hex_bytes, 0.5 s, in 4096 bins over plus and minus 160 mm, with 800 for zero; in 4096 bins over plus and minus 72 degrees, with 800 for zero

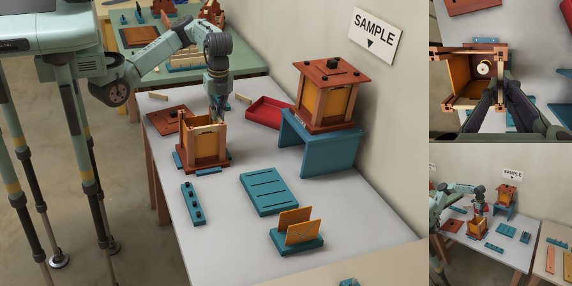R 21 692 1102, 0 100 0, 95 0 30, 9. Base. Camera 859, 1 59 81, 100 -2 0

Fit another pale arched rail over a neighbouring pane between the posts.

8027FF8057FF7F9801D36800800800
